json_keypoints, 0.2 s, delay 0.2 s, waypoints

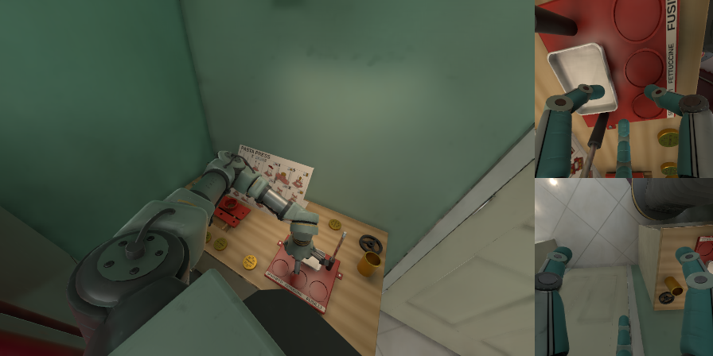R 400 -290 338, 0 0 -100, 37 93 0, 142, tips 0 -82 147, 71 41 147, -71 41 147. L 402 200 73, 5 1 -100, -87 -50 -4, 61, tips 0 40 147, 33 -19 147, -33 -19 147. Base. Head 44 39. Camera 89 57 741, 56 53 -64, 69 -72 0
{"right": {"points": [400.4, -289.6, 457.9, 369.9, -364.9, 338.0, 430.1, -214.4, 337.8], "thumb": [0.0, -81.8, 146.7], "index": [70.7, 40.8, 146.7], "middle": [-70.7, 40.8, 146.7]}, "left": {"points": [396.6, 199.6, 193.1, 367.0, 180.0, 71.5, 437.2, 220.5, 75.0], "thumb": [0.0, 39.7, 146.8], "index": [33.0, -18.8, 147.0], "middle": [-32.9, -19.0, 147.2]}, "base": [0.0, 0.0, 0.000], "head": [0.761, 0.687]}

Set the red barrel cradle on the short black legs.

{"right": {"points": [400.1, -288.8, 458.2, 369.8, -364.2, 338.4, 429.4, -213.4, 338.1]}, "left": {"points": [291.7, 306.5, 200.2, 313.0, 252.7, 80.7, 278.5, 360.8, 79.8], "thumb": [0.0, 54.7, 146.7], "index": [47.1, -27.7, 146.8], "middle": [-46.9, -26.9, 147.0]}, "base": [0.0, 0.0, -0.001]}
